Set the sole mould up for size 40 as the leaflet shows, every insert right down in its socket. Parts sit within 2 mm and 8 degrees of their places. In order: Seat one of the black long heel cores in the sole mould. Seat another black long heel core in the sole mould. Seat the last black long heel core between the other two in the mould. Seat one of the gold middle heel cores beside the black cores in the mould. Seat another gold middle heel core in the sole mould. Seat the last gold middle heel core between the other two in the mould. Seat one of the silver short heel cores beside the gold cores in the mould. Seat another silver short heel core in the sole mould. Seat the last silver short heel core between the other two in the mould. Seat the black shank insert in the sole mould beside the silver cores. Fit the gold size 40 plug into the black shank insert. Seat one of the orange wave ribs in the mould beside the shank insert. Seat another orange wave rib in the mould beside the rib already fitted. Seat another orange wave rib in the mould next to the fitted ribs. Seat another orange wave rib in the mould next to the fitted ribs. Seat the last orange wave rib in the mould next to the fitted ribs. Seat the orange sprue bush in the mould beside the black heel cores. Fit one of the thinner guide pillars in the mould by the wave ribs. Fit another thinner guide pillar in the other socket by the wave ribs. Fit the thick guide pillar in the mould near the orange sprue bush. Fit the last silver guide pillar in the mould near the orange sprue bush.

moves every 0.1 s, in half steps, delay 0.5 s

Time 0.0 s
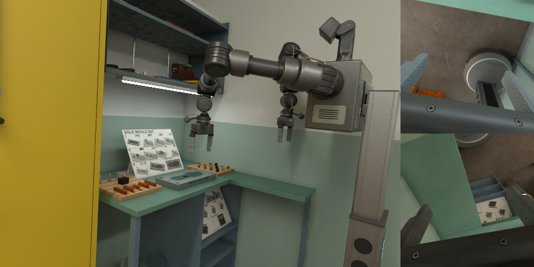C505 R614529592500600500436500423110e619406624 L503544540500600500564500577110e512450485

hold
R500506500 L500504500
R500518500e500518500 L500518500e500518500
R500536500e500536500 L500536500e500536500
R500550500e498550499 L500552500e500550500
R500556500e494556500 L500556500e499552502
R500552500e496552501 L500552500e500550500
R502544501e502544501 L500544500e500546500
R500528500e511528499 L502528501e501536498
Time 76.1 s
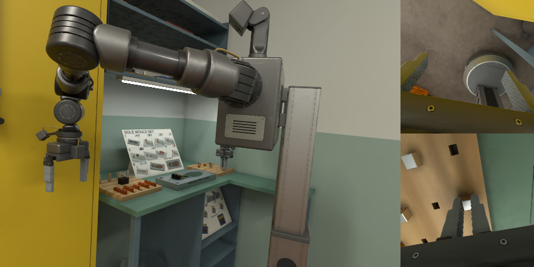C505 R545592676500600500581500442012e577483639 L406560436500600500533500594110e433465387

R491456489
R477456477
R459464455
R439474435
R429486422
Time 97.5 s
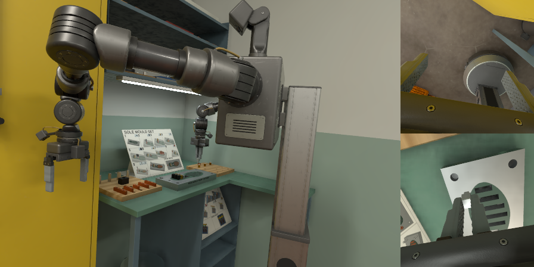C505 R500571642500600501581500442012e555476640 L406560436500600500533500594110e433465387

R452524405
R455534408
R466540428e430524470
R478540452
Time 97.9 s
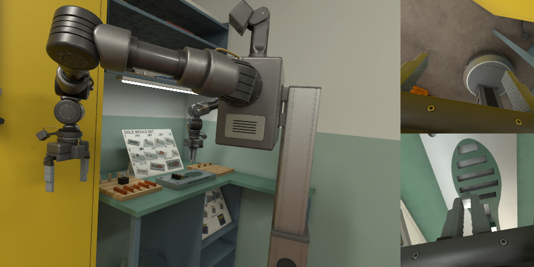C505 R490571621500600500581500442012e540477638 L406560436500600500533500594110e433465387

R490530478
R498520493
R499508502
hold
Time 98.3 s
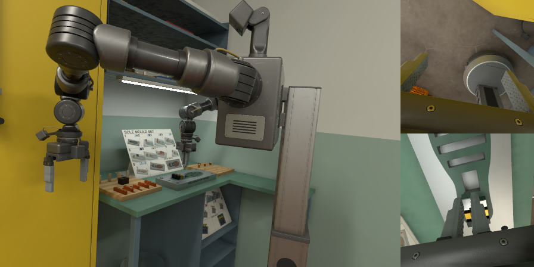C505 R482576604500600500581500442012e527480633 L406560436500600500533500594110e433465387

hold
R501500498
hold
hold
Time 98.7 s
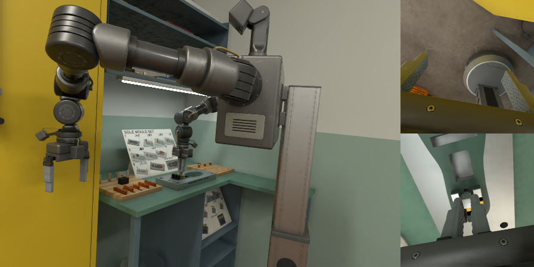C505 R479582598500600500581500442012e521484630 L406560436500600500533500594110e433465387

R502502501
R502506501
R500510500
R501512498
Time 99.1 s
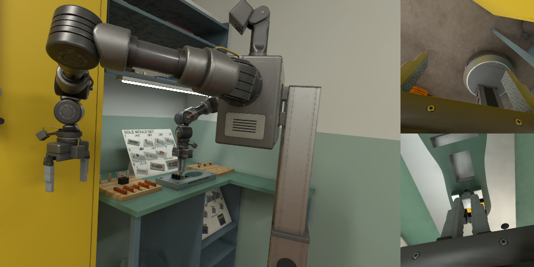C505 R479583598500600500581500442012e521484630 L406560436500600500533500594110e433465387

R501512498
R500508500
R500506500
R500504500500500500510
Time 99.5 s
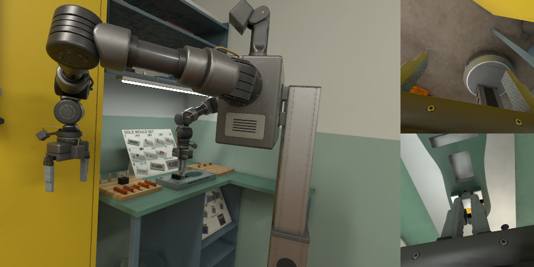C505 R479583598500600500581500442012e521484630 L406560436500600500533500594110e433465387

R500502500500500500508
hold
hold
hold
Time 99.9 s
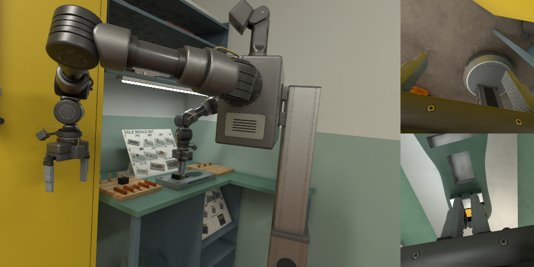C505 R479586598500600500581500442012e521486630 L406560436500600500533500594110e433465387

hold
hold
hold
R493482494502492501500
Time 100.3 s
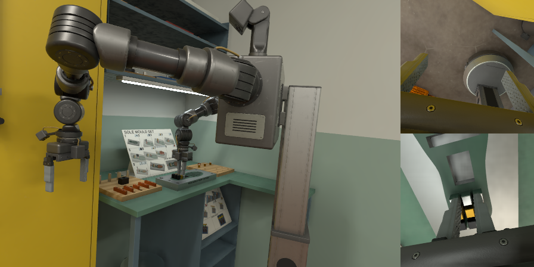C505 R479586598500600500581500442020e520486630 L406560436500600500533500594110e433465387

R482464489502482501503
R461454476504472501500
R447458468506464500511
R436472463506460500500
R434488462506458500509e432484456
R435498465506458502500e438492455
R437500466506458502508e442492455
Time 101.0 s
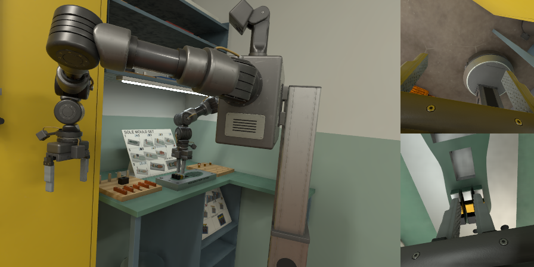C505 R477583597499600501584501446020e519484629 L406560436500600500533500594110e433465387

R437498466506460502500
R438502464506460502508
R436498463506460502500
R436500463506460502500
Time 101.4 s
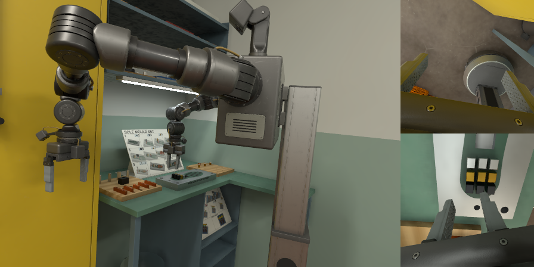C505 R466577590499600504595502470040e507480622 L406560436500600500533500594110e433465387

R435500465508458502500
R437502466508458502500
R438502464506460502500
R438504464506460502500
